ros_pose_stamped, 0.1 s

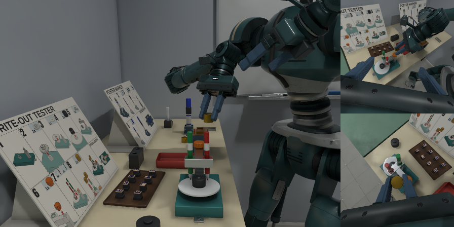R 367 -22 225, 51 26 -82, 48 -88 1, 27. L 322 133 370, 24 -76 -61, -97 -25 -6, 110. Base. Camera 804 661 402, -41 -89 -20, -90 43 -3
right_pose: {position: {x: 0.3670, y: -0.0221, z: 0.2251}, orientation: {x: -0.925, y: -0.236, z: -0.291, w: 0.067}}
right_gripper: {position: 0.0272}
left_pose: {position: {x: 0.3215, y: 0.1326, z: 0.3700}, orientation: {x: 0.701, y: -0.559, z: 0.367, w: 0.249}}
left_gripper: {position: 0.1100}
base: {forward: 0.0000, left: 0.0000, turn_left: 0.000}

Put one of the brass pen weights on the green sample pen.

right_pose: {position: {x: 0.3745, y: -0.0191, z: 0.2261}, orientation: {x: -0.924, y: -0.235, z: -0.292, w: 0.072}}
right_gripper: {position: 0.0000}
base: {forward: 0.0001, left: -0.0001, turn_left: 0.000}
